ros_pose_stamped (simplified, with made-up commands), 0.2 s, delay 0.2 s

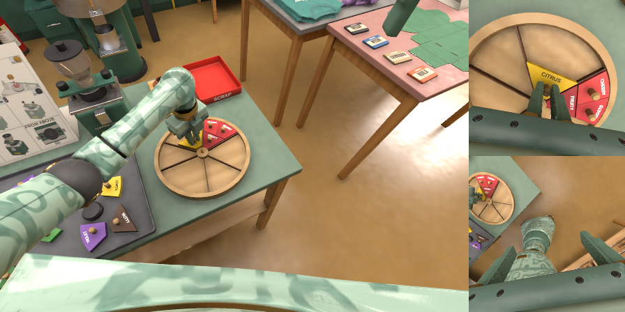R 362 -197 1285, 0 0 -100, 0 -100 0, 110. L 515 162 846, 0 -1 -100, 79 -61 1, 13. Base. Camera 122 5 1397, 53 4 -85, 8 -100 0
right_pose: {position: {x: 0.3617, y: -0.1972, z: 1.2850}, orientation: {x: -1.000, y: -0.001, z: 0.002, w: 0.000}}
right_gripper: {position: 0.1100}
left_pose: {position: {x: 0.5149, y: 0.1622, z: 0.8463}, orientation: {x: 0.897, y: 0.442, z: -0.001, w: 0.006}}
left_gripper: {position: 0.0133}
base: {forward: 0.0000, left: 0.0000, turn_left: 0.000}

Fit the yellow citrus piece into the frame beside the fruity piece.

right_pose: {position: {x: 0.3616, y: -0.1972, z: 1.2850}, orientation: {x: -1.000, y: -0.001, z: 0.002, w: 0.000}}
left_pose: {position: {x: 0.5136, y: 0.1605, z: 0.8421}, orientation: {x: 0.897, y: 0.442, z: -0.001, w: 0.007}}
left_gripper: {position: 0.0000}
base: {forward: -0.0001, left: 0.0000, turn_left: 0.000}
